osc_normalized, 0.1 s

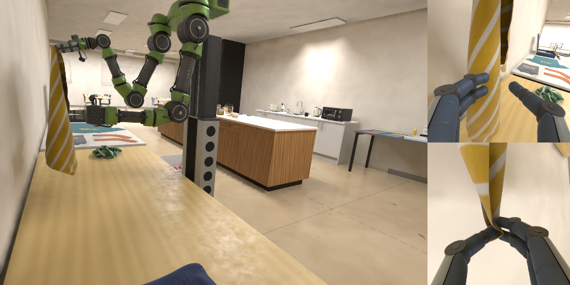R 608 -141 1457, 73 60 -34, -63 77 0, 0, tips 0 -6 142, 12 5 144, -12 4 144. L 534 -31 1161, 46 -88 -10, -89 -47 0, 30, tips 0 24 146, 12 -23 147, -12 -24 146. Base. Camera 616 1260 1309, -54 -81 -21, -84 54 7

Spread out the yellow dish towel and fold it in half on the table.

[0.000, 0.000, 0.000, 0.000, 0.000, 0.000, 1.00, 0.000, 0.000, 0.000, 0.000, 0.000, 0.000, 0.000, 0.000, 0.000, 0.000, 0.000, 0.000, 0.000, 0.000, 0.000, 0.52, 0.000, 0.000, 0.000, 0.000, 0.000, 0.000, 0.000, 0.000, 0.000, 0.000, 0.000, 0.000]
